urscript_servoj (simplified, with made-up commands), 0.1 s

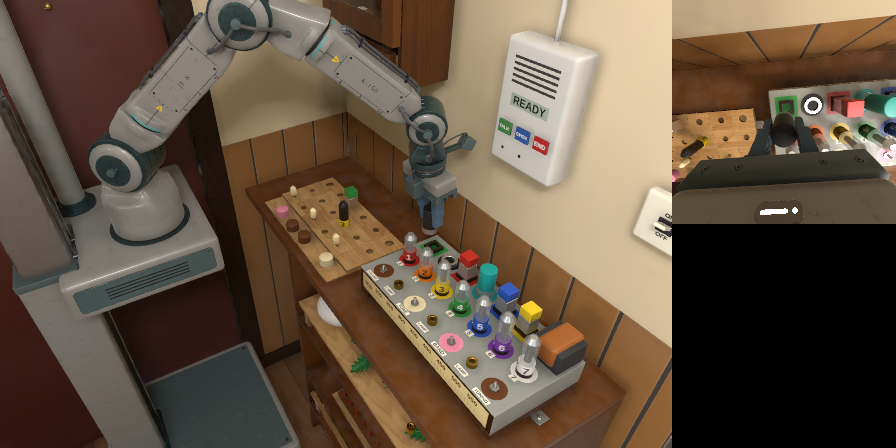R joints 37 40 7 90 0 43 -32, 570 -299 151, 14 0 -99, 1 -100 0, 31. Torso joints 581. Base. Camera 39 -954 776, 34 72 -61, 88 -46 -5
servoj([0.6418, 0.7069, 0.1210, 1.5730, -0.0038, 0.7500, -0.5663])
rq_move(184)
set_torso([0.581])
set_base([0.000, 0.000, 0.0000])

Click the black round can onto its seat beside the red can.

servoj([0.6886, 0.7644, 0.1206, 1.4249, -0.0038, 0.8419, -0.6183])
rq_move(252)
set_base([0.000, 0.000, 0.0004])
